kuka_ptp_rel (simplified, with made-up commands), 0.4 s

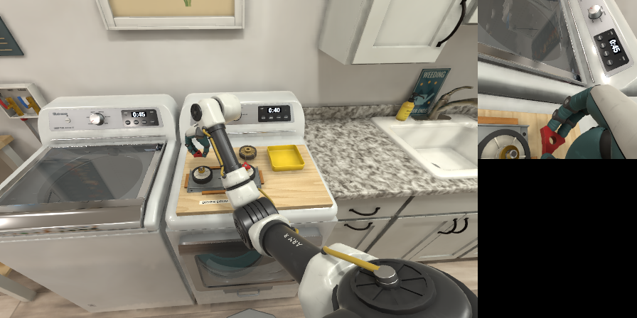R joints 46 8 87 25 -97 -24, 614 -238 1095, 5 -2 -100, 86 50 3, 25, tips 15 28 124, 23 68 125, 6 69 125, -10 42 56, -22 42 51. Torso joints 431. Base. Head -33 40. Camera 66 -50 1544, 64 -41 -65, -54 -84 0

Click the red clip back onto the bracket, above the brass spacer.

PTP_REL {A1 -4.17, A2 -1.05, A3 7.83, A4 -1.66, A5 -2.82, A6 3.17}
GRIP(10.5)
